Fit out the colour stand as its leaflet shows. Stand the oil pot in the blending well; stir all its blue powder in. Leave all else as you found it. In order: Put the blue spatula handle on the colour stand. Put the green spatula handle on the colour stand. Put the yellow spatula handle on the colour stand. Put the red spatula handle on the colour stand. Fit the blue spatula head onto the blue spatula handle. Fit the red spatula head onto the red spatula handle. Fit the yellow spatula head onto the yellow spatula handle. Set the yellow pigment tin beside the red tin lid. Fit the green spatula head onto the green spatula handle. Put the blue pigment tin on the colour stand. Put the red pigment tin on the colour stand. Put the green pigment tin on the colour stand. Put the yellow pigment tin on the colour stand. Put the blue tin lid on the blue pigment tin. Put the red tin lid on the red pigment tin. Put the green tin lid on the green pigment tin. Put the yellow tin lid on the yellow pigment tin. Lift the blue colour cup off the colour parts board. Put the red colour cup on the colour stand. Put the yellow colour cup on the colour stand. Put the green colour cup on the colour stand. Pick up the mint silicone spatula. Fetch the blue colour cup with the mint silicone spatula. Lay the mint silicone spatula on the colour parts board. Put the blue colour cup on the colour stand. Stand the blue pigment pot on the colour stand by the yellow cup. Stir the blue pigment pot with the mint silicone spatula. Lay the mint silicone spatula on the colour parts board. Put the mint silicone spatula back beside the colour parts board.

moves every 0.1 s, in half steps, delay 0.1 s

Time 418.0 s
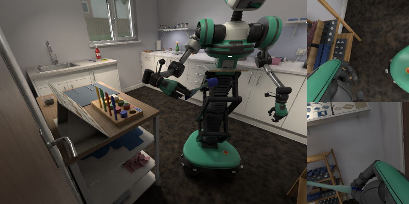C528 R538572408584554503522470407000t515538624i524550626m506552625r490543555l478542551e536563499 L715655472504591542508458590012t517472607i518433608m506457574r490460566l478461559e726565549

B470490490
B481494493
B492497497
B498496498
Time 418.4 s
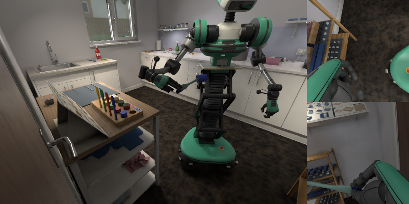C528 R533571422584554500519470407000t515538624i524550626m506552625r490543555l478542551e533563510 L711655481505591542511458590012t517472607i518433608m506457574r490460566l478461559e724565556

B498492498
B495487495
B492481493
Ri498495498 B490476491
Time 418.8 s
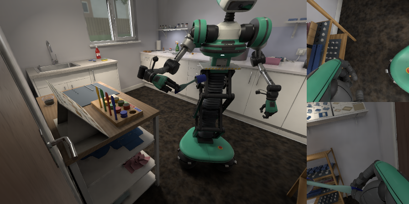C528 R529572423584555500519471406000t516538624i524550626m506552625r490543555l478542551e529563513 L707655481505590543512457590012t517472607i518433608m506457574r490460566l478461559e720565557

B489471490
B487468488
B485464486
B484460485
